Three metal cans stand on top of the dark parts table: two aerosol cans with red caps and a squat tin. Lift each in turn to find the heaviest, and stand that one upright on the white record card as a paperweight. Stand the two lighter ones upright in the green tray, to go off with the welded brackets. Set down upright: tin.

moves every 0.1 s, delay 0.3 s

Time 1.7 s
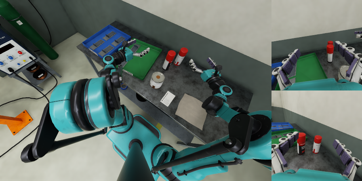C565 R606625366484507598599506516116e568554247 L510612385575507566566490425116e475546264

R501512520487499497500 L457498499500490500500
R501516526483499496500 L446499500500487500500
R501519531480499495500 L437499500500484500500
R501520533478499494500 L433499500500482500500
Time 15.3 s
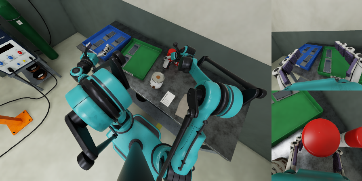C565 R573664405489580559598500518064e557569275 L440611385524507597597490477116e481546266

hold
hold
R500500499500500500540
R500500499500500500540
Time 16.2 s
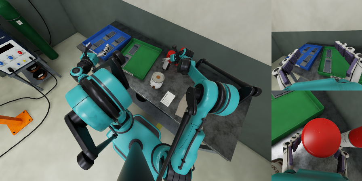C565 R573667405489580559598500518098e557570277 L440611386524507597597490477116e481546267

R500498499
R500497498
R502493489
R503488478
R503481462
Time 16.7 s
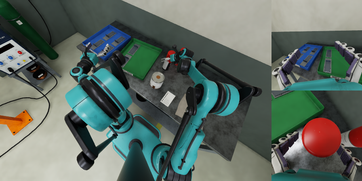C565 R573667405489580559598500518116e557570277 L440611386524507597597490477116e481546267

R500477450500499499500
R494477441499498499500
R486479437499497500500
R477483437498496500500
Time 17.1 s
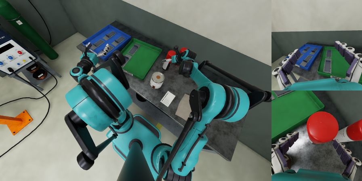C565 R574663397489580559598500518116e557566272 L440611385524507597597490477116e481546266

R469486439498496500500
R463490441497495499500
R460494442497495499500
R459500444497494499500
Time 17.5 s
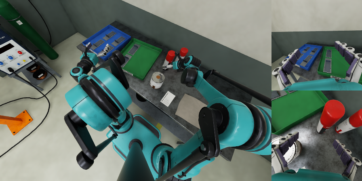C565 R568656377487581558598500522116e553555256 L440611386524507597597490477116e481546267

R462506448497494500500
R470513461497494500500
R481518474497495500500
R490517487
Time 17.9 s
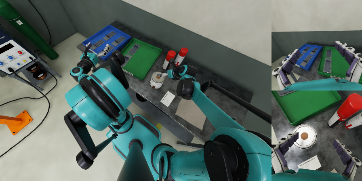C565 R553656355485582554596499528116e546548236 L440611386524507597597489477116e481546267

R496512494
hold
R500501498
hold
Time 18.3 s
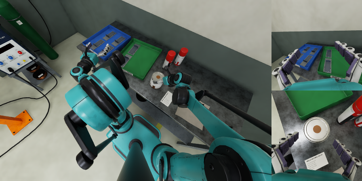C565 R548661349483584552595500532116e546547236 L440611386524507597597490477116e481546267

hold
hold
R498510506
R495522514
R492536523
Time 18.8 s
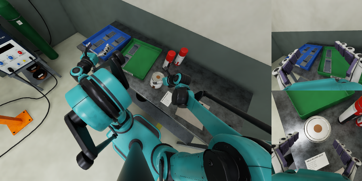C565 R548662349483584551595500532116e546548237 L440611386524507597597490477116e481546267

R491541526
R492535522
R494524515
R497512507
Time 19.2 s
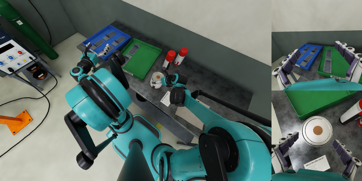C565 R547669353483584552595500532116e547550246 L440611386524507597597490477116e481546267

hold
R500500499
R500498499500500500472
hold
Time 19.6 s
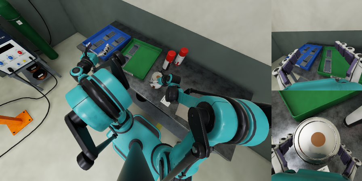C565 R545679360483584552595500532116e548556259 L440611386524507597597489477116e482546267

hold
hold
R501499499
hold
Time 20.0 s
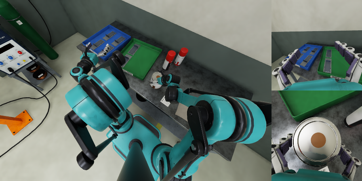C565 R545680360483584551595500532109e548556259 L440611386524507597597490477116e482546267

R501497499
R501487499
R501475499
R500463498
R500458496
R500469496
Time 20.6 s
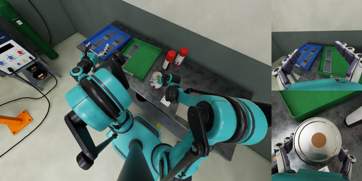C565 R545678360482584551595500532104e548556258 L440611386524507597597490477116e481546266

R500482497
hold
hold
hold
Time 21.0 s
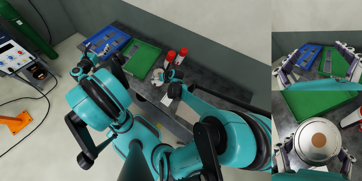C565 R545667360483584551595500532104e546551249 L440611386524507597597490477116e482546267

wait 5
R507496488500501500500
R514496477500502500500
R525496461500504500500
R531495450500506500500
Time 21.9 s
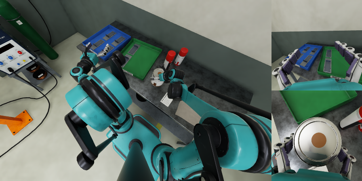C565 R545667359482584551595500532104e546551248 L440611386524507597597490477116e481546267

R536496443500507500500
R537497441500507500500
R536503442500507500500
R534510446500506499500
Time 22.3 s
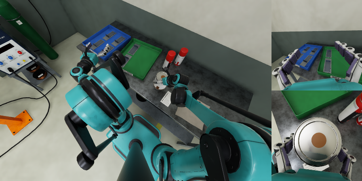C565 R553667347485584552596500527104e547548238 L440611386524507597597490476116e481546267

R526521458499505499500
R517528473
R508526487499502500500
R503519495
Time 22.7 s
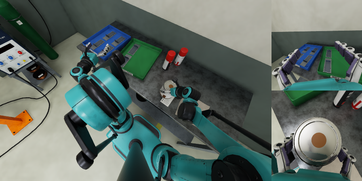C565 R564669330488583554598500521104e547547230 L440611386524507597597490477116e481546267

R500508497
hold
hold
hold
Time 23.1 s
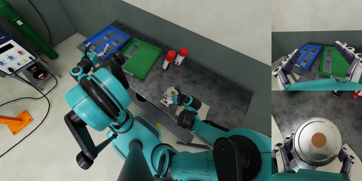C565 R568678324490584554598500518104e552549239 L440611386524507597597490477116e481546267

hold
R500500499500500500511
hold
hold
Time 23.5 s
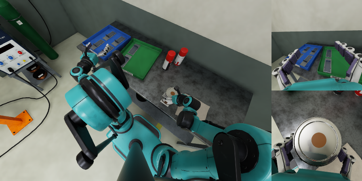C565 R568679324490584554598500518104e552549240 L440611386524507597597490477116e481546267

hold
R500497499
R500488499
R500476501
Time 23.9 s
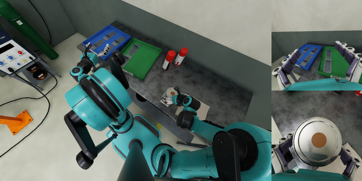C565 R568680324490584553598500518115e553549241 L440611386524507597597490477116e481546267

R501462509
R503452520501500500500
R505452535502500500500
R507456548503500500500
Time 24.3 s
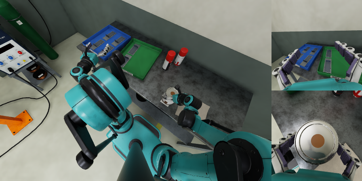C565 R568675324490584553598500518115e551548236 L440611386524507597597490477116e481546267

R508465558503500500500
R509471563503500500500
R508475564503500501500
R509477565504500501500
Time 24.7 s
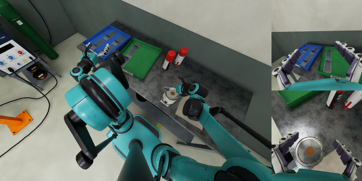C565 R570660337490584554598500518115e546546227 L440611386524507597597490477116e481546267

R509477565
R509478565504500500486
R509478562
R508480557504500500500
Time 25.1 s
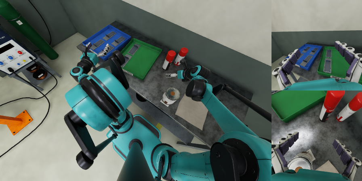C565 R573652359489582556598501518115e549548237 L440611386524507597597490477116e481546267

R506484545
R504488533
R503492519502500500500
R502494510
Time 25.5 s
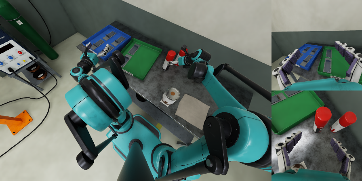C565 R576644382489581558598500518101e553553252 L440611386524507597597490477116e481546267

R501496504
R501497501
hold
hold
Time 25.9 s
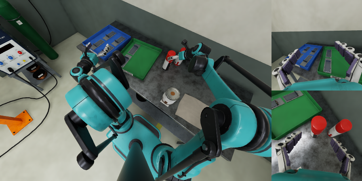C565 R577643387489580559598500518101e554555255 L440611386524507597597490477116e481546267

hold
R499508506
R497519514
R495534526
R494543533
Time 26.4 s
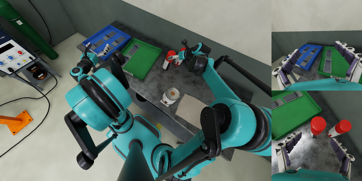C565 R577643388489580559598500518101e554555256 L440611386524507597597490477116e481546267

R493545535
R494541532
R495531523
R497521516
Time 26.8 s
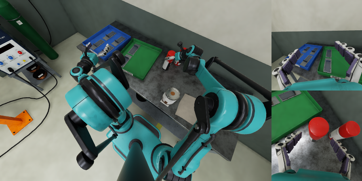C565 R575657398489580559598500518101e556563268 L440611386524507597597490477116e481546267

R498510507
hold
R500499499
R500498499500500500460
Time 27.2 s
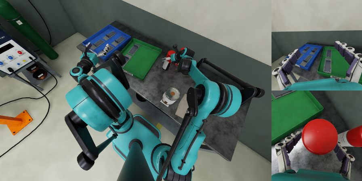C565 R573666405489580559598500518101e557569276 L440611385524507597597490477116e482546266

R500498499500500500460
R500498499500500500460
R500498499500500500460
R500498499500500500477
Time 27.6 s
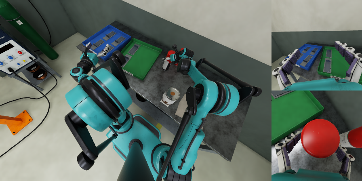C565 R573666406489580559598500518093e557570277 L440611386524507597597490477116e481546267

hold
hold
hold
R501497499
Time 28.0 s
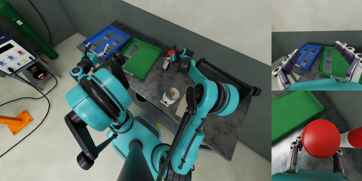C565 R573666406489580559598500518064e557570277 L440611386524507597597490477116e481546267

R501489499
R500479498
R500466498
R499457497501500500500
R500457498
R500464498
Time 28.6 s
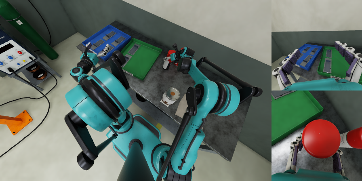C565 R573663406489580559598500518064e557568274 L440611385524507597597490477116e481546266

R500477498
hold
hold
hold
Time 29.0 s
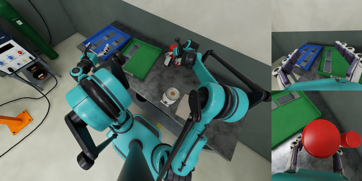C565 R573650406489580559598500518064e556565271 L440611385524507597597490477116e481546267

R489497499500498500500
R475497499500496500500
R456497499500494500500
R443497499500492500500
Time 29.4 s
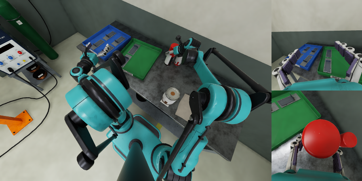C565 R573649406489579560598500519064e556564270 L440611385524507597597490477116e481546266

R434497499500490500500
R431497499500489500500
R430497499500489500500
R429497499500490501500
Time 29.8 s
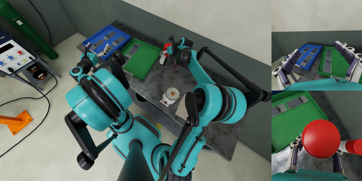C565 R558649406485580559597500526064e552564270 L439611385524507597597489477116e481546267

R429497500500490501500
R429497500500489501500
R429497499500489500500
R429497499500489500500
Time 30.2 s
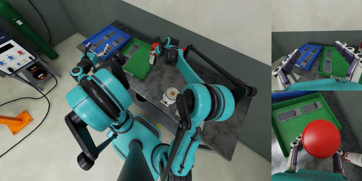C565 R531649407477580556592500539064e544564271 L440611385524507597597490477116e482546266

R429497499501489500500
R430499499501489501500
R436510499500490501500
R446524499500492501500
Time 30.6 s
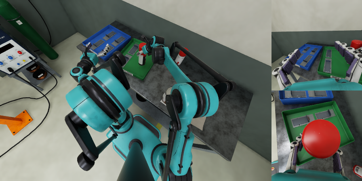C565 R506649407470580552586500550064e537566273 L440611385524507597597490477116e482546266

R465534499500495500500
R482536498
R495529498500499500500
R500520497
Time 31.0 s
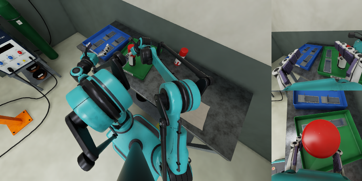C565 R488655408465580549581500558064e532570277 L440611385524507597597489477116e482546266

R501509498
hold
hold
hold
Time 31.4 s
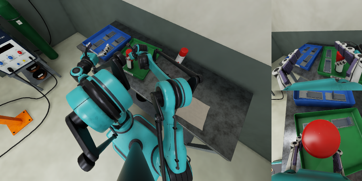C565 R485665407464579549580500560064e529574281 L440611385524507597597490477116e482546266

hold
R500499498500500500538
hold
hold
hold
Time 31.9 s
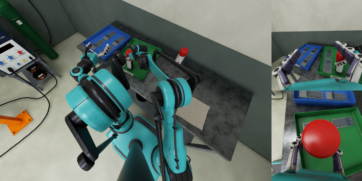C565 R485665408464580549580500560064e529575281 L440611385524507597597490477116e482546266

R500498499
hold
R504495494
R511490486
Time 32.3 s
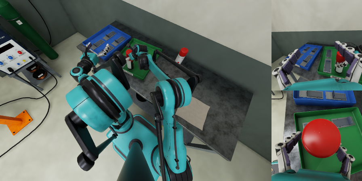C565 R485666407464580549580500560102e529575281 L440611385524507597597490477116e482546266

R522483475
R535477467500502500500
R547475466500503500500
R557477471500505500500
R563482481500507500500
